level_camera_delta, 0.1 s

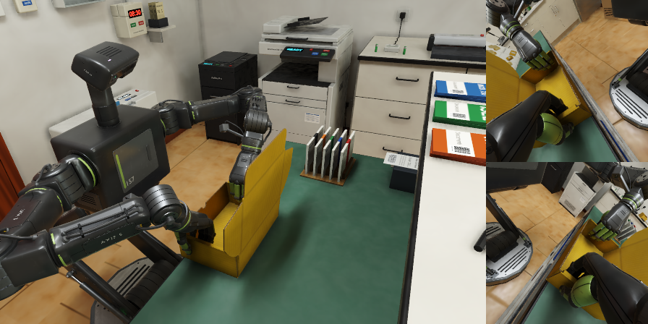R -159 619 614, -4 100 -9, 39 10 91, 4, tips 16 39 123, 21 58 125, 4 58 124, -12 57 121, -27 57 109. L -31 619 830, 5 99 9, 45 -10 89, 4, tips 16 -42 122, 21 -61 125, 5 -62 124, -12 -62 121, -27 -62 109. Base. Camera 1460, -2 52 85, 100 5 0

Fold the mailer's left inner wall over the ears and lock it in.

R519502498500499500496t499526487i499483493m500496498r500497499l500500500 L517501499500500500496t502476489i499514495m500506498r500504499l500500500 B500500500
